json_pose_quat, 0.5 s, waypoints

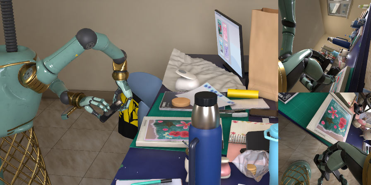R 385 -203 112, -34 44 -83, 38 -74 -55, 15, tips 11 24 104, 17 50 105, 3 53 105. L 312 -222 101, 48 -69 -55, 5 64 -76, 53, tips 13 -7 104, 18 -72 105, 3 -74 105. Camera -452 -1695 773, 50 80 -34, 84 -54 -3
{"right": {"position": [0.385, -0.203, 0.112], "rotation": [0.266, -0.927, -0.239, 0.115], "gripper": 0.015, "thumb": [0.011, 0.024, 0.104], "index": [0.017, 0.050, 0.105], "middle": [0.003, 0.053, 0.105]}, "left": {"position": [0.312, -0.222, 0.101], "rotation": [0.236, -0.082, 0.876, -0.413], "gripper": 0.053, "thumb": [0.013, -0.007, 0.104], "index": [0.018, -0.072, 0.105], "middle": [0.003, -0.074, 0.105]}}

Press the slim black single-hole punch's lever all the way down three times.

{"right": {"gripper": 0.000, "thumb": [0.014, 0.049, 0.095], "index": [0.017, 0.038, 0.100], "middle": [0.004, 0.041, 0.099]}, "left": {"position": [0.312, -0.219, 0.098], "gripper": 0.006, "thumb": [0.015, -0.040, 0.097], "index": [0.017, -0.050, 0.102], "middle": [0.003, -0.062, 0.103]}}
